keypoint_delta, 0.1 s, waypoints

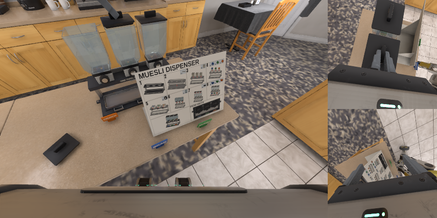R 420 90 347, 0 100 0, 21 0 -98, 110. L -181 121 516, 52 82 24, 42 0 -91, 11. Base. Head 0 54. Camera 1291, 0 81 58, 100 0 0

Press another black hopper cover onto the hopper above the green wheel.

R500500499500500502499501502 L500506501496501508505501488 B500500500
